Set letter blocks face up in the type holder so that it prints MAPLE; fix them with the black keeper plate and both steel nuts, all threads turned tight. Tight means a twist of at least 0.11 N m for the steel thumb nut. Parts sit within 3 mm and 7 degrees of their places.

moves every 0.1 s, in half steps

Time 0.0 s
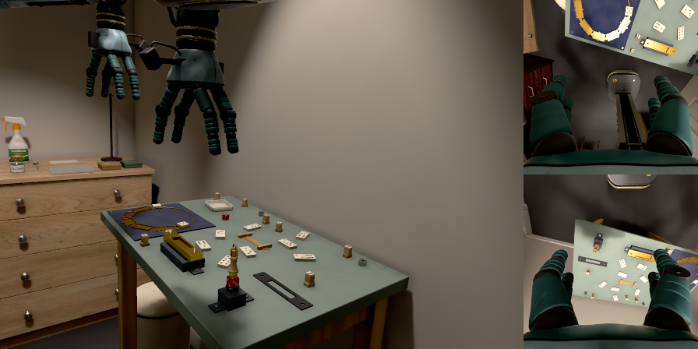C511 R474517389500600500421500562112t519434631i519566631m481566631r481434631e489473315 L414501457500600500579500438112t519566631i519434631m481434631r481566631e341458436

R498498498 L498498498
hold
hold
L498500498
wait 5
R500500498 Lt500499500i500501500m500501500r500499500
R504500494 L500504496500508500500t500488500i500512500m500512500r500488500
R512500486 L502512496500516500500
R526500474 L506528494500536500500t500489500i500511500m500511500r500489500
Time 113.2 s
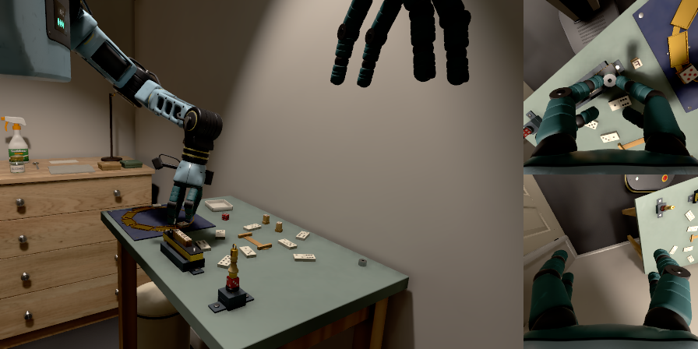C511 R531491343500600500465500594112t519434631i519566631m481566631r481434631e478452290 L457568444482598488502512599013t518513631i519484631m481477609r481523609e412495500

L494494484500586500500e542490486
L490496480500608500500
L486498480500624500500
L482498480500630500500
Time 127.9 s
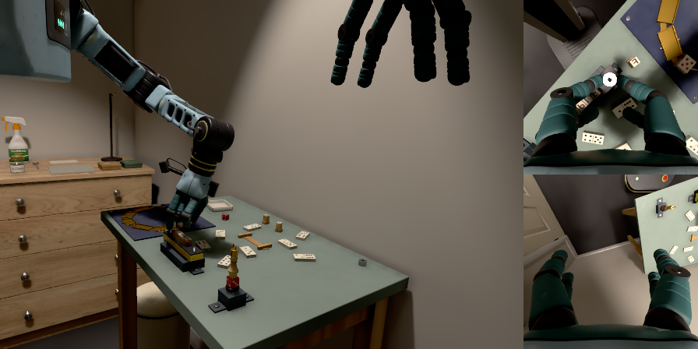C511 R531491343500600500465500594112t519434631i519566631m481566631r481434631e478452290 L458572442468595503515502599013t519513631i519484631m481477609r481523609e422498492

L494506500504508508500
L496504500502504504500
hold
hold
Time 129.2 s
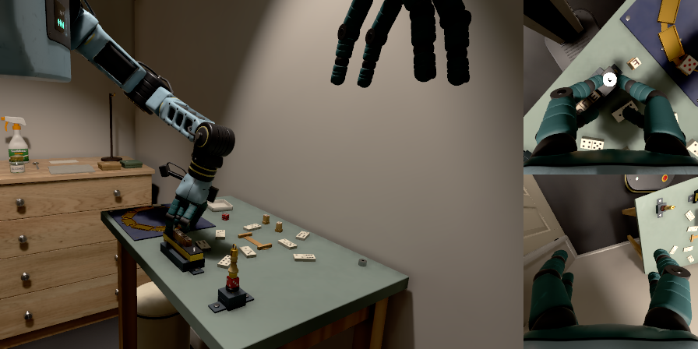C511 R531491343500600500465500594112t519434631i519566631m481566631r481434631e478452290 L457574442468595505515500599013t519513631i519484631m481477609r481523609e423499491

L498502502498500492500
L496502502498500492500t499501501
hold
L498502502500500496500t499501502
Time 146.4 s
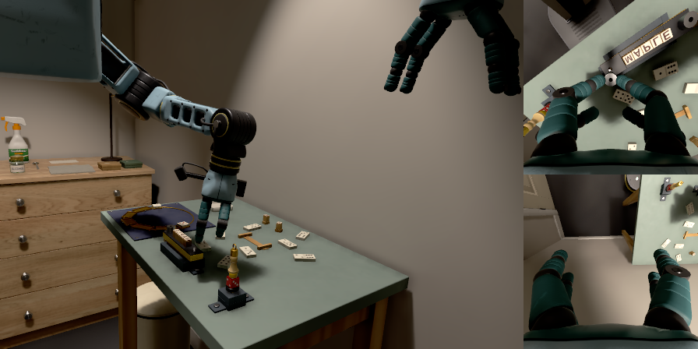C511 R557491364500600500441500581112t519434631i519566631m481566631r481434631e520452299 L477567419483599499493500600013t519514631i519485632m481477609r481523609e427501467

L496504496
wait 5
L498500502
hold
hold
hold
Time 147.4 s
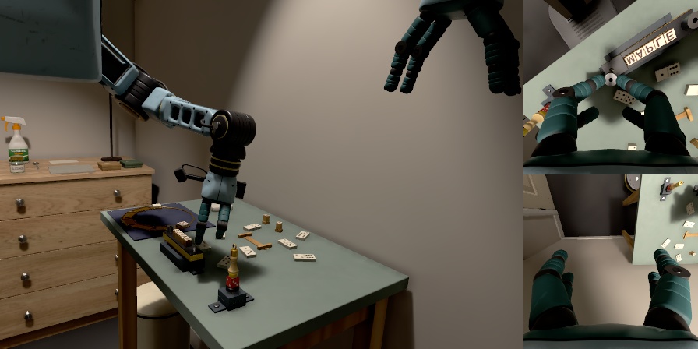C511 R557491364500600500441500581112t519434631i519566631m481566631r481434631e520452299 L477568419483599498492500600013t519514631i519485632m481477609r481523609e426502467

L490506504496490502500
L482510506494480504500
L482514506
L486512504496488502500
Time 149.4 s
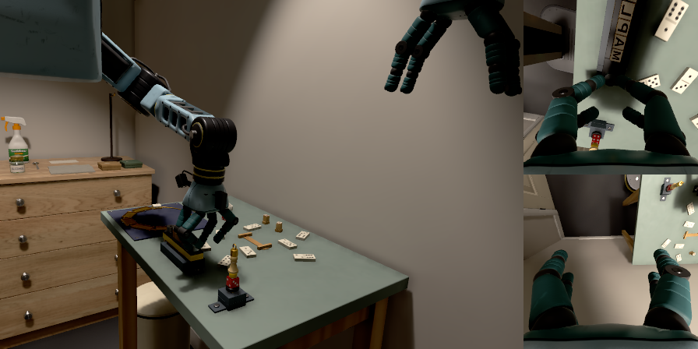C511 R557491364500600500441500581112t519434631i519566631m481566631r481434631e520452299 L473572415494600505573501568013t519514631i519485632m481477609r481523609e427498469

L472498492486658490500
L470498498488658496500
L470498502492658498500e510452526
L472500508496658500500
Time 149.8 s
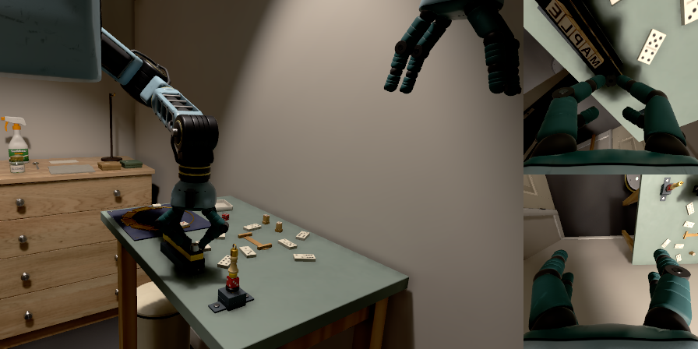C511 R557491364500600500441500581112t519434631i519566631m481566631r481434631e520452299 L469571414500600501599500490013t519515631i519486631m481477609r481523609e428493474

L474500514498658500500
L478500518500658502500
L480500522500658502500
L486500524500658502500
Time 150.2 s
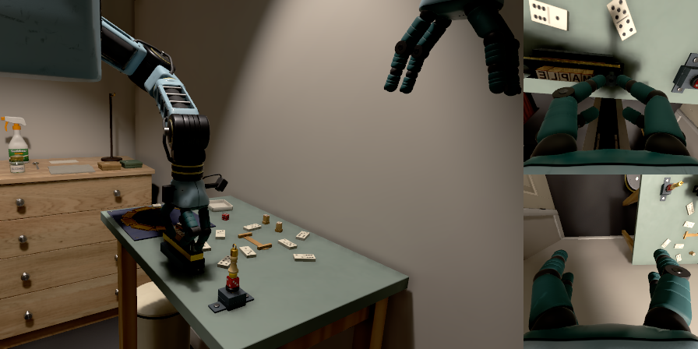C511 R557491364500600500441500581112t519434631i519566631m481566631r481434631e520452299 L466571416500600500558500419013t519515631i519486631m481477609r481523609e430485476

L490500528500658500500t500499500i500501500
L496500528500658500500t500498499e522446504
L502500528500658500500t500496499
L506500526500658502500t500494498
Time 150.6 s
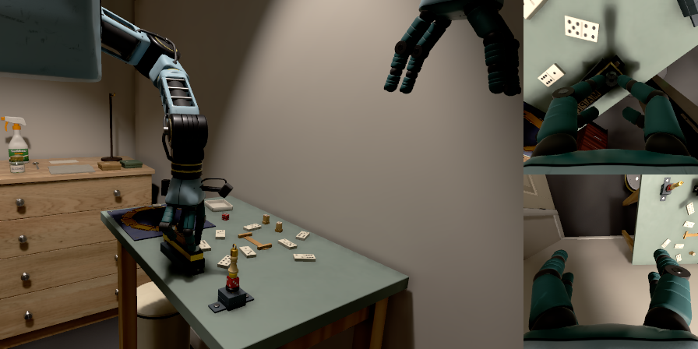C511 R557491364500600500441500581112t519434631i519566631m481566631r481434631e520452299 L465571420501600500477500403014t519516631i519485632m481477609r481523609e433477477

L512500524500658502500t500493498i500502499
L516500520500658500500t499492497i500504498
L520500516500660500500
L524498512500658500500e520480486
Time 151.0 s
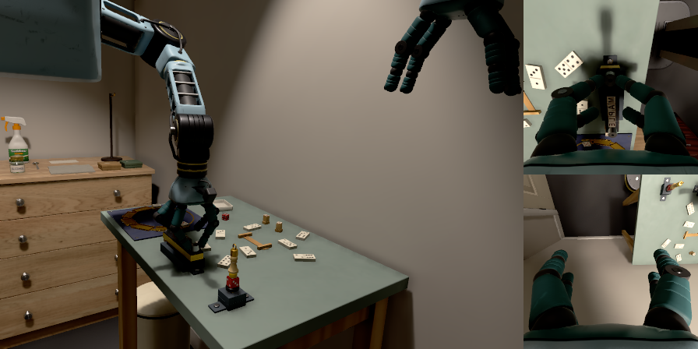C511 R557491364500600500441500581112t519434631i519566631m481566631r481434631e520452299 L467572423500600500417500444013t518514631i519484632m481477609r481523609e437470476

L524498508500652500500e518484486
L518498504500612500500e512492490
Le508498492
hold
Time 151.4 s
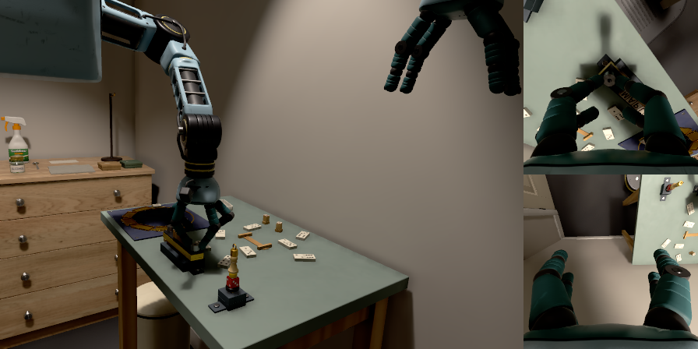C511 R557491364500600500441500581112t519434631i519566631m481566631r481434631e520452299 L470571424500600500401500514013t518513631i519483631m481477609r481523609e439468474

Lt501502501i500505499
Li500507499
Lt502503502i500510498
Lt501507501i500501499
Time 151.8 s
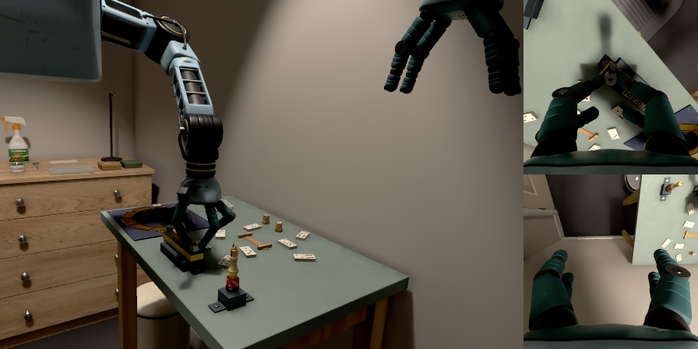C511 R557491364500600500441500581112t519434631i519566631m481566631r481434631e520452299 L471571424500600500402500521014t519516632i519485632m481477609r481523609e439468474

Lt500516499i500493499
Lt499514497i500493498
Lt499505499i500491499
L498500500t499496500i500495500
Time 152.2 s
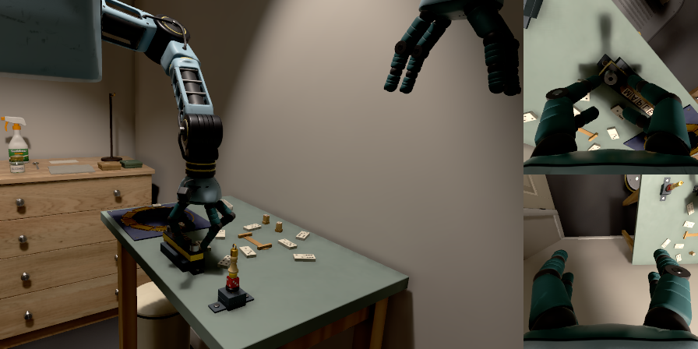C511 R557491364500600500441500581112t519434631i519566631m481566631r481434631e520452299 L471571424500600500402500521034t519530630i519479630m481477609r481523609e439468474

Lt500493501i500498501
Lt500495500
hold
hold
hold
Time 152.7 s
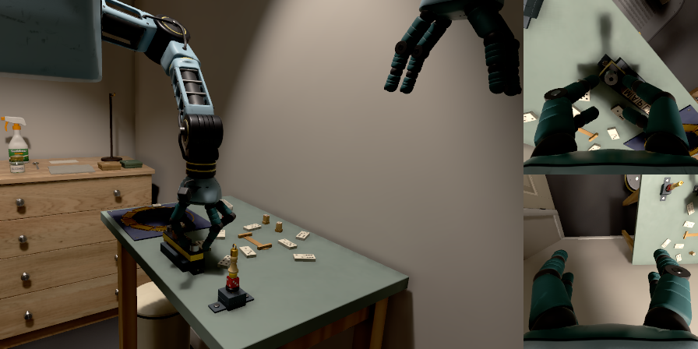C511 R557491364500600500441500581112t519434631i519566631m481566631r481434631e520452299 L471572424500600500402500521030t519523631i519477631m481477609r481523609e439468474

L496488500
L496478500
L498470500
L498470500
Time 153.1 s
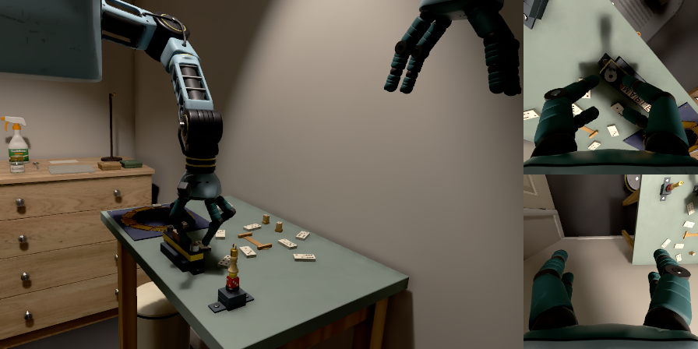C511 R557491364500600500441500581112t519434631i519566631m481566631r481434631e520452299 L471569424500600500402500521030t519523631i519477631m481477609r481523609e439467475

L498478500
L498486500
hold
hold
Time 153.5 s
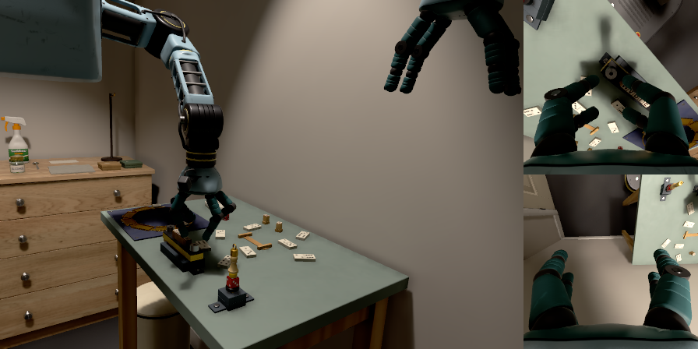C511 R557491364500600500441500581112t519434631i519566631m481566631r481434631e520452299 L471566424500600500402500521030t519523631i519477631m481477609r481523609e438465475

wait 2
Lt500506502i500494502m500495507r500505507
Lt500520504i500480504m500482518r500518518
Lt500531502i500466502m500467521r500533521
Lt500532499i500463498m500467516r500533516
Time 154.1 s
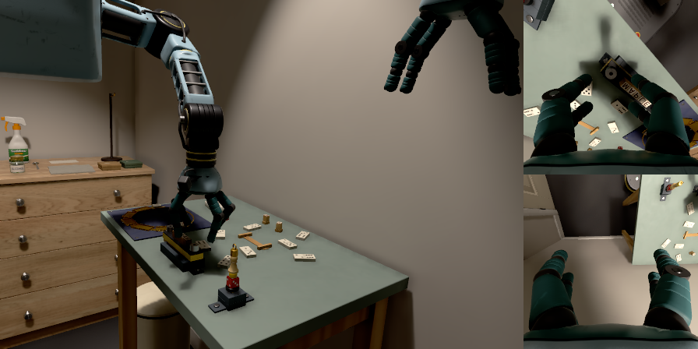C511 R557491364500600500441500581112t519434631i519566631m481566631r481434631e520452299 L471566424500600500402500521064t519541635i519461635m481461625r481539625e438465475

Lt500525496i500473496m500473506r500527506
Lr500515501
hold
hold
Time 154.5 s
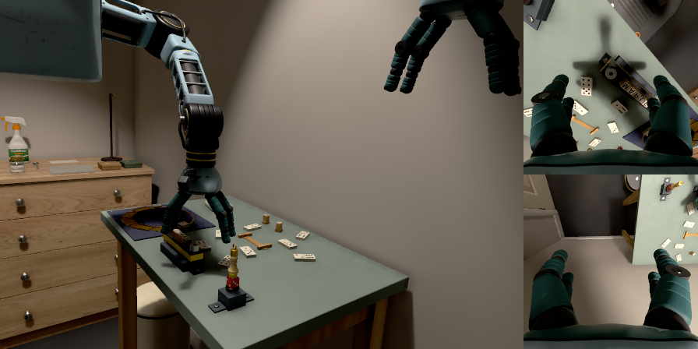C511 R557491364500600500441500581112t519434631i519566631m481566631r481434631e520452299 L471566424500600500402500521112t519565631i519435632m481436631r481565631e438465475

L498500502500490500500t500494500i500505500m500507500r500494500
L500500500500476500500t500488500i500512500m500513500r500488500
L502500500500448498500t500488500m500512500r500488500
L504498498500422498500t500489500i500511500m500511500r500489500
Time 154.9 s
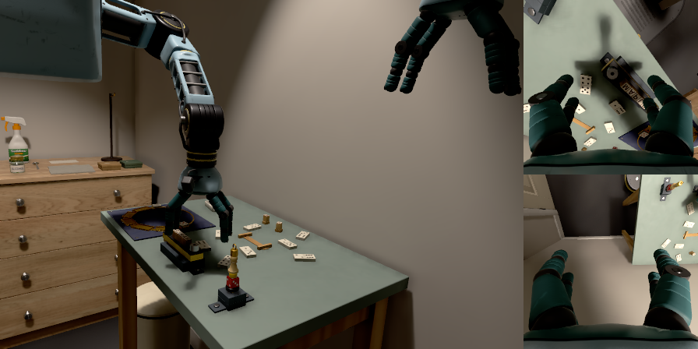C511 R557491364500600500441500581112t519434631i519566631m481566631r481434631e520452299 L471566424500600500401500511095t519555631i519444632m481445631r481556631e438466475

L506498496500394498500t500489500i500510500m500512500r500489500
L508498492500376500500t500488500i500511500m500512500r500489500
L508500488500364500500t500489500i500510500m500511500r500489500
L510500484500358500500t500489500i500510500m500511500r500489500
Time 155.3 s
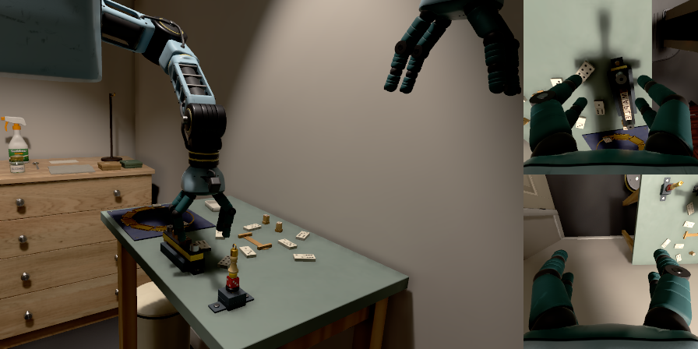C511 R557491364500600500441500581112t519434631i519566631m481566631r481434631e520452299 L473566423500600500412500452070t519542631i519455632m481458631r481544631e437470476

L510500482500356500500t500488500i500511500m500512500r500489500
L510500480500356500500t500488500i500511500m500512500r500489500e502530490
L510498478502356498500t500488500i500511500m500512500r500488500
L510498476500356498500t500489500i500512500m500512500r500488500
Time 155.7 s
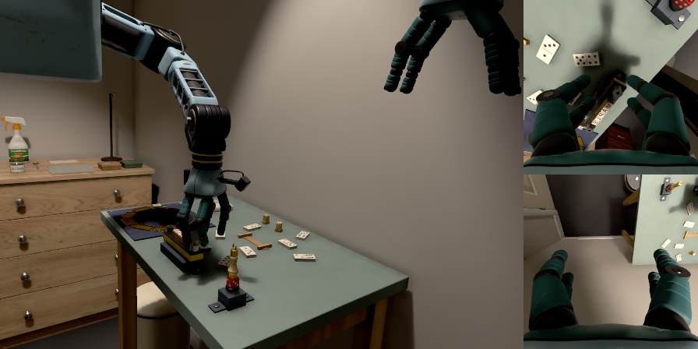C511 R557491364500600500441500581112t519434631i519566631m481566631r481434631e520452299 L475566420500600500470500405044t519527631i519467632m481471631r481532632e437475475

L510500476500356498500t500494500i500513500m500506500r500488500
L512500476500356498500t500496500i500506500m500506500r500494500
L512500478500356500500i500506500r500495500
L512500480500354500500t500494499i500507498m500508498r500493498
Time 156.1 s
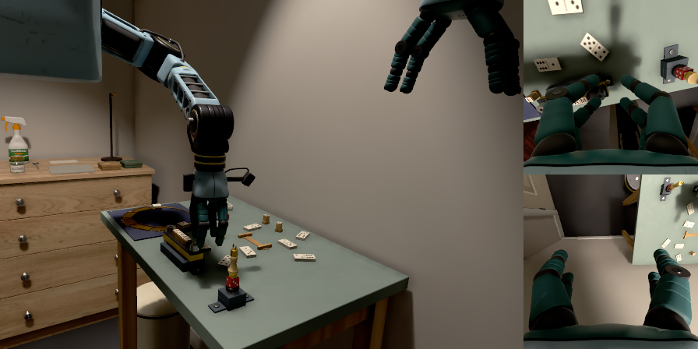C511 R557491364500600500441500581112t519434631i519566631m481566631r481434631e520452299 L477566416500600500545500411026t519520631i519477632m481479631r481522632e436480473

L514498484500354500500t500499500i500503500m500502500r500498500
L512500488500354498500i500501500
L510498492500356498500t500502500i500499500
L506500496500356500500m500499500r500501500
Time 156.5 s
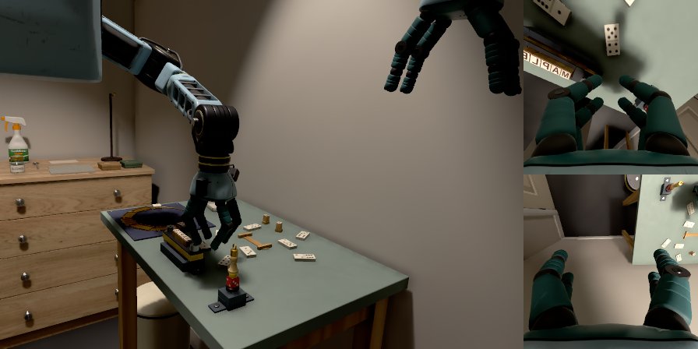C511 R557491364500600500441500581112t519434631i519566631m481566631r481434631e520452299 L479566414500600500595500468022t519519631i519481631m481481631r481519631e435486471

L504500502500356500500e486528494
L500500508500356500500
L496500512502356500500
L490500514500354500500
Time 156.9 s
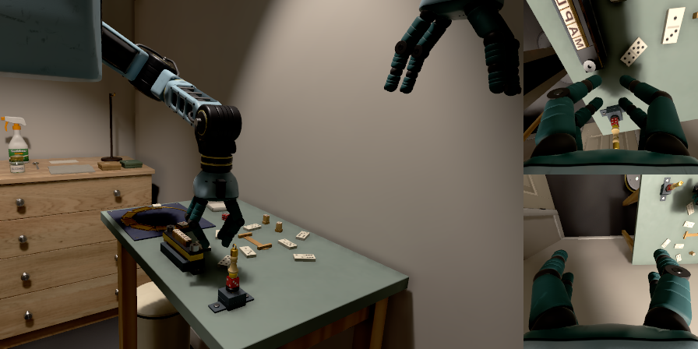C511 R557491364500600500441500581112t519434631i519566631m481566631r481434631e520452299 L480566414500600500590500543023t519519631i519480631m481481631r481520631e432490471

L484500518500354500500
L478498520500356500500
L476500524502366500500
L474500522500380500500
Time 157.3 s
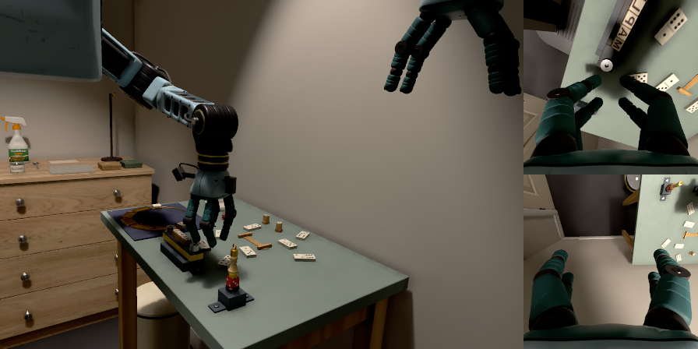C511 R557491364500600500441500581112t519434631i519566631m481566631r481434631e520452299 L478566417500600500543500590023t519519631i519480631m481481631r481520631e426496472

L478502516500408500500
L482504512500434500500
L488504506500462500500
hold
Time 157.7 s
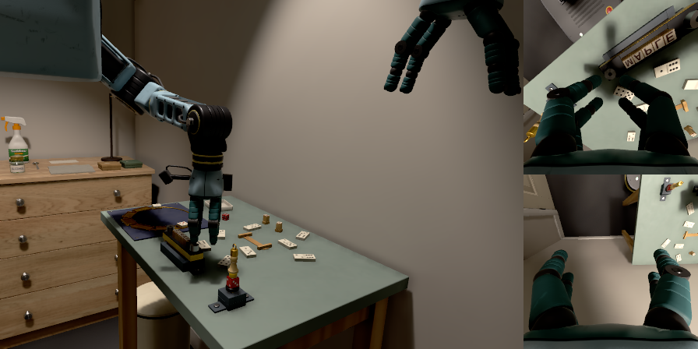C511 R557491364500600500441500581112t519434631i519566631m481566631r481434631e520452299 L475567420500600500493500600023t519519631i519480631m481481631r481520631e422499473

L496502502
hold
hold
hold
L496508498
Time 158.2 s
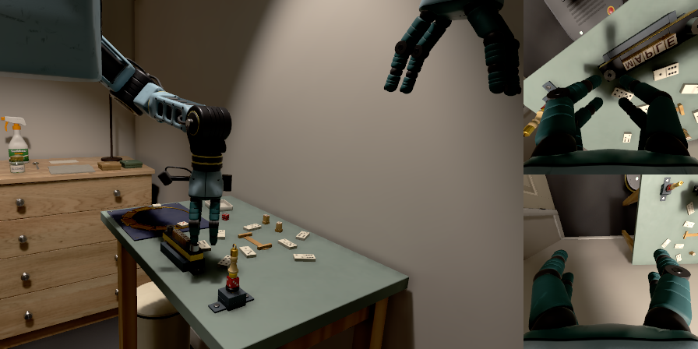C511 R557491364500600500441500581112t519434631i519566631m481566631r481434631e520452299 L475567420500600500490500600023t519519631i519480631m481481631r481520631e421499473

L496514498
L496518498
L498518500
L498516500
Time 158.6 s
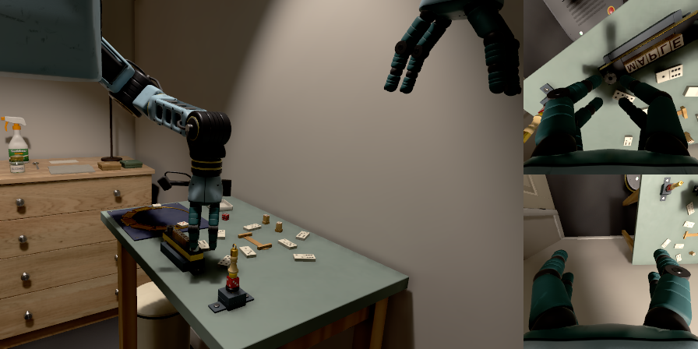C511 R557491364500600500441500581112t519434631i519566631m481566631r481434631e520452299 L475570419500600500490500600023t519519631i519480631m481481631r481520631e421500472

L498514500502500498500
hold
hold
hold
hold
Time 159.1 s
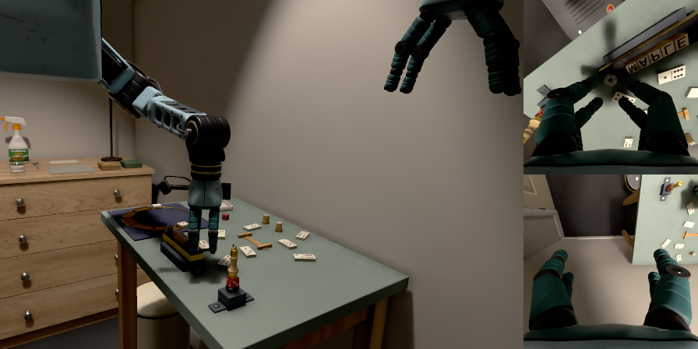C511 R557491364500600500441500581112t519434631i519566631m481566631r481434631e520452299 L475571419500600500490500600023t519519631i519480631m481481631r481520631e421501472

Lt500495500i500505500m500505500r500495500
hold
Lr500495500
Lt500496499i500506498m500506498r500493498
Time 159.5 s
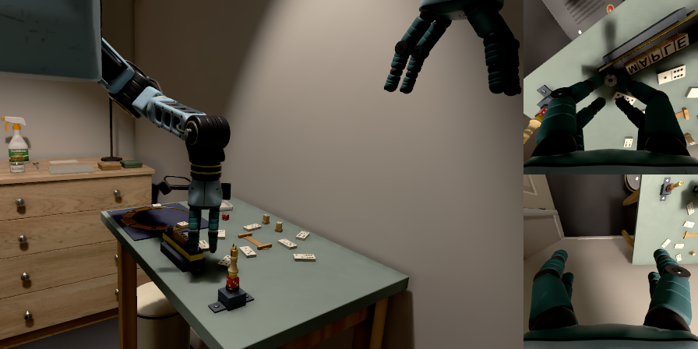C511 R557491364500600500441500581112t519434631i519566631m481566631r481434631e520452299 L475571419500600501490500600016t519516631i519484631m481485631r481515631e421501472

Lt500491496i500515494m500514494r500486494
Lt500487494i500521491m500519491r500481491
L498500500500508500500t500489495i500517492m500513494r500488494
L496498492500550500500t500490496i500517493m500508497r500492497e518484504
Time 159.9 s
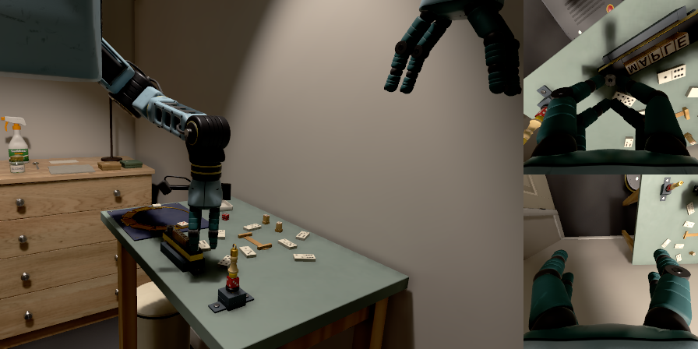C511 R557491364500600500441500581112t519434631i519566631m481566631r481434631e520452299 L475572419500600500491500600012t519514630i519485631m481494627r481506627e421501472

L494498484500598500500t500492498i500514495m500504499r500496499e528472506
L490498480500636500500t500496499i500508497m500499501r500501501
L488498478500656502500t500495499i500509497m500501500r500499500
L482500480500664502500m500501500r500499500
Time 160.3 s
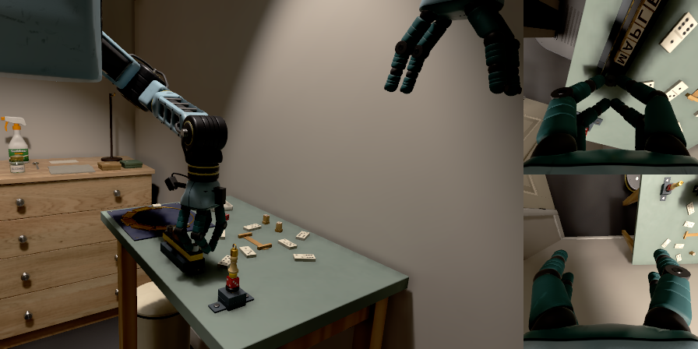C511 R557491364500600500441500581112t519434631i519566631m481566631r481434631e520452299 L474571416500600500557499582013t519514631i519485631m481493628r481507629e425496473

L478500484500666502500t500495499i500508498m500500499r500500499
L474500488500668500500t500496499i500507498m500499500r500501500
L472498494500668500500t500497499i500506498m500498501r500502501e526454510
L472500500500668500500t500498499i500504498m500497501r500503501e526450510
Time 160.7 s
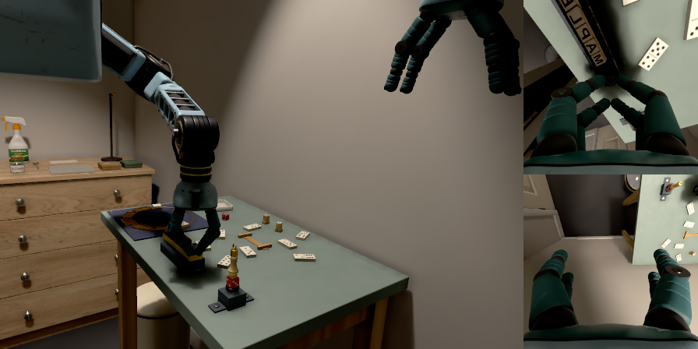C511 R557491364500600500441500581112t519434631i519566631m481566631r481434631e520452299 L470572414501600500600499507013t519515631i519485631m481492629r481508629e430490473

L472500506500666500500i500503499m500496501r500504501
L474500512500666502500t500498499m500496501
L476498516500666502500t500497499i500505498m500500501r500501500
L478498520500668502500t500494498i500510497m500505498r500495498
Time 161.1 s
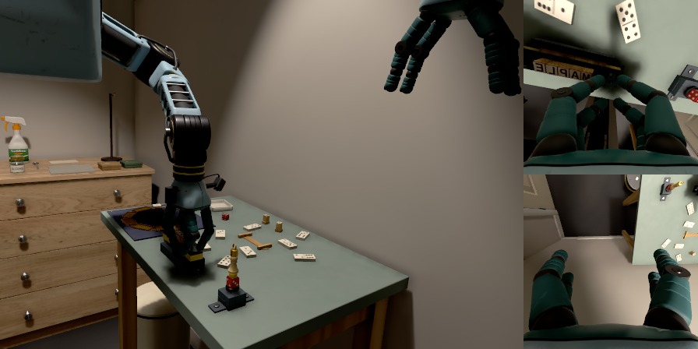C511 R557491364500600500441500581112t519434631i519566631m481566631r481434631e520452299 L467572416500600500568500427014t519515631i519485631m481489630r481511630e433483475

L482498522500660500500t499492497i500513495m500509496r500491496
L486500516500618500500r500492497
Li500510496m500504498r500496498
L494500504500530500500t500493498i500508497m500502500r500498500
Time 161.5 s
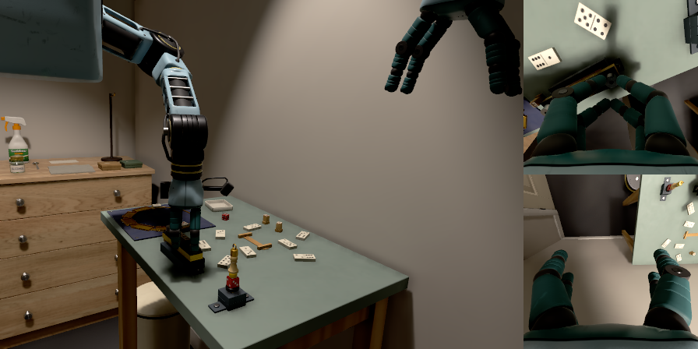C511 R557491364500600500441500581112t519434631i519566631m481566631r481434631e520452299 L466572418501600500514500401012t519515631i519486630m481493628r481506628e434477476

Lm500501500r500499500e506490498
Lt500494498
Li500506498m500501500r500499500
Lt499495498i500505498m500499500r500501500
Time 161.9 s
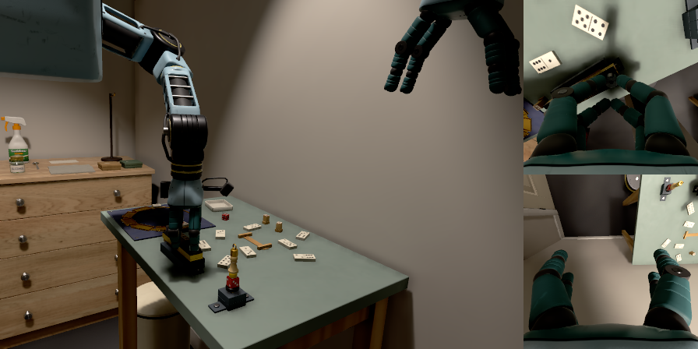C511 R557491364500600500441500581112t519434631i519566631m481566631r481434631e520452299 L466572418501600500510500401013t519515631i519486631m481493629r481507628e435476476

L494498502t500497499i500503499
L494492502t500499500i500501500
L496486500500490500500t500501500i500499500
L498482492500448500500t500503500i500497500m500497500r500503500
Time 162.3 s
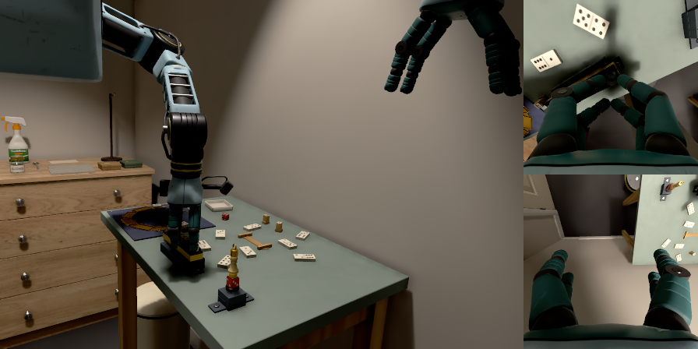C511 R557491364500600500441500581112t519434631i519566631m481566631r481434631e520452299 L465570418500600500513500401015t519516631i519485631m481492628r481508628e435475476

L502480486500400500500t500504499i500496499m500496500r500504500
L508486480500362500500t500503500i500497500m500494501r500507501
L514492480500342500500i500498500m500493502r500507502
L518498484500336500500m500493502r500507502
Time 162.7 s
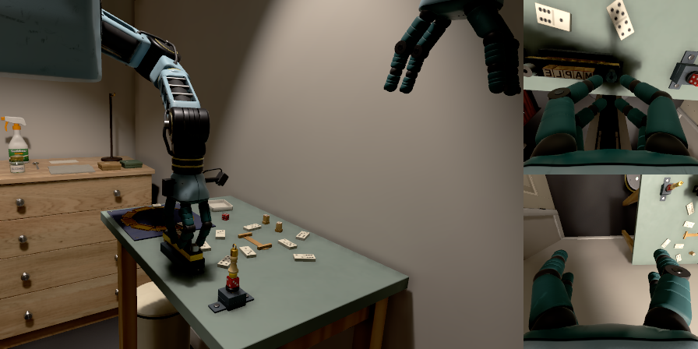C511 R557491364500600500441500581112t519434631i519566631m481566631r481434631e520452299 L467568416500600500573500432021t519520631i519482631m481485630r481515630e433480476

L520498488500334500500e488546488
L522498494500332500500i500499500m500496501r500504501e486542490
L524498500500332498500
L524500504500332498500
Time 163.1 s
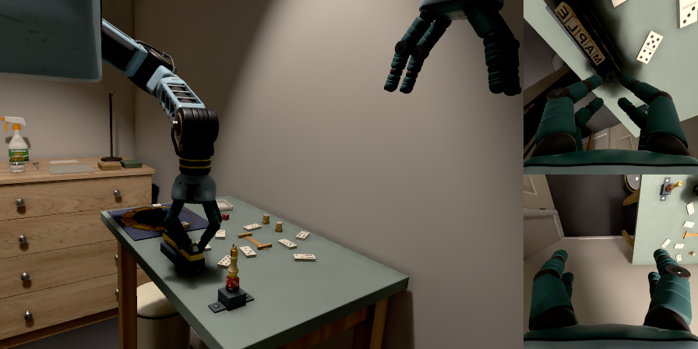C511 R557491364500600500441500581112t519434631i519566631m481566631r481434631e520452299 L471568415500600500599500515022t519520631i519481631m481481631r481519631e431487475

L522502510500332498500
L518504516500334500500
L514508520500334500500
L510514524500334500500e468540494
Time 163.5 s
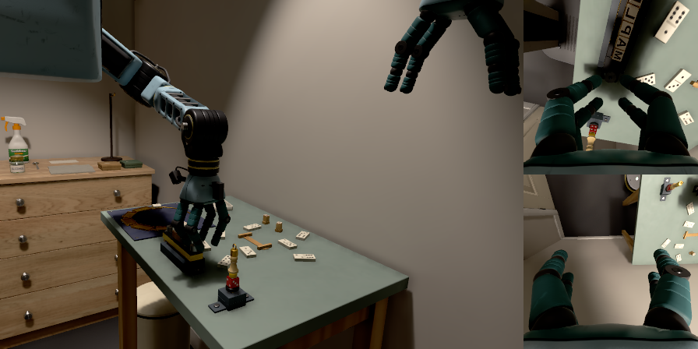C511 R557491364500600500441500581112t519434631i519566631m481566631r481434631e520452299 L474569417500600500551500586022t519520631i519481631m481481631r481519631e427494473

L504520524500340498500e468538494
L500518520500382498500
L498510512500430498500
L498504506
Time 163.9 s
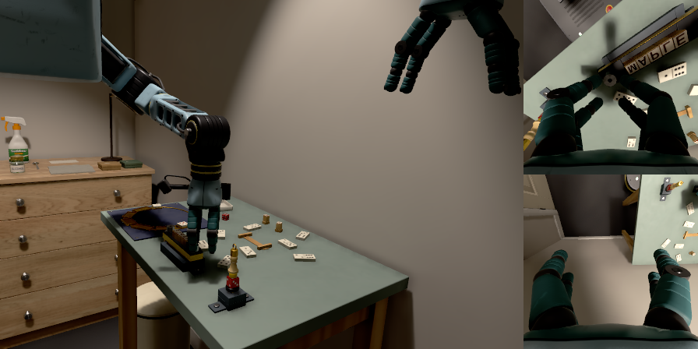C511 R557491364500600500441500581112t519434631i519566631m481566631r481434631e520452299 L474571419500600500494500600022t519520631i519481631m481481631r481519631e422499473

hold
hold
hold
Lt499495500i500504500m500504500r500496500
hold
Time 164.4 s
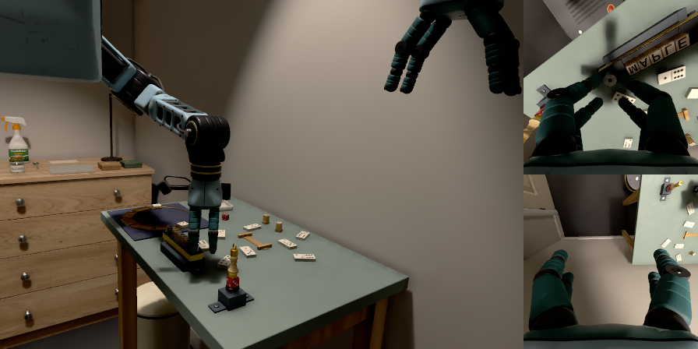C511 R557491364500600500441500581112t519434631i519566631m481566631r481434631e520452299 L475572420500600500490500599022t519519631i519481631m481481631r481519631e422499473

Lm500504500r500496500
Lt500499499m500502499r500498499
Lt500494497i500510496m500510496r500490496
Lt500488495i500519492m500518492r500482492
